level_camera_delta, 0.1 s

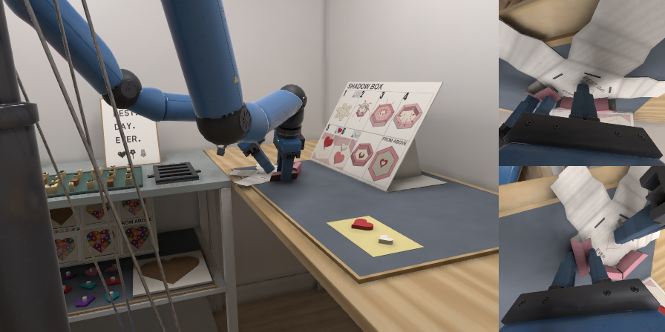R 88 272 1039, -7 94 32, -21 -33 92, 28. L 50 279 1123, 57 82 -7, 13 -1 99, 0. Base. Camera 307, -1 23 97, 100 4 0

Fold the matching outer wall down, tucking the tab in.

R499503511489500498499 L500507500500500501500 B500500500
